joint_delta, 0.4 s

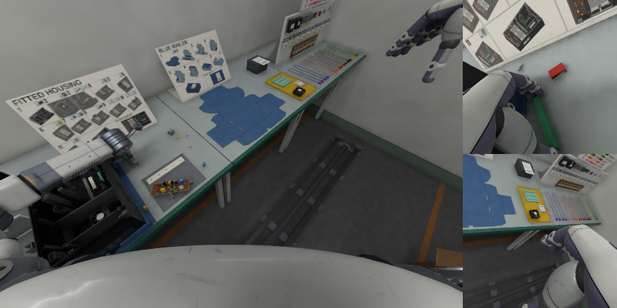R joints 0 119 21 106 -72 65 -154, 487 -391 451, 0 0 -100, 100 0 0, 96, tips 15 -12 123, 21 106 124, 4 106 125, -13 107 122, -28 104 102. L joints 41 63 -62 94 31 -81 102, 525 478 8, 0 0 -100, -42 -91 0, 83, tips 15 2 125, 24 -95 125, 6 -98 125, -10 -40 66, -21 -39 60. Torso joints 678. Base. Head 0 54. Camera 123 0 614, 58 0 -81, 0 -100 0

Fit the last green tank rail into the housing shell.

R499501500500500500500500 L500500500498503503498488t500494500i500508500m500507500r500500500l500500500 B500500500 E500500
